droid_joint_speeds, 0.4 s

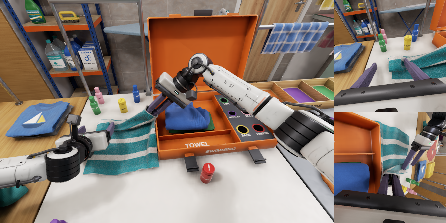R joints 69 17 -59 62 -86 75 -138, 579 27 869, -1 67 -74, 12 73 67, 13. L joints 73 52 -104 120 3 -71 -80, 571 223 827, 87 7 -49, 8 -100 1, 99. Torso joints 292. Base. Head -5 42. Camera 153 -7 1268, 74 -7 -67, -9 -100 0

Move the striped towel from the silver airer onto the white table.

[0.00, 0.00, 0.00, 0.00, 0.00, 0.00, 0.00, 0.90, 0.00, 0.09, -0.01, 0.01, -0.02, 0.07, -0.01, 0.23, 0.000, 0.000, 0.000, 0.000, 0.00, 0.00]
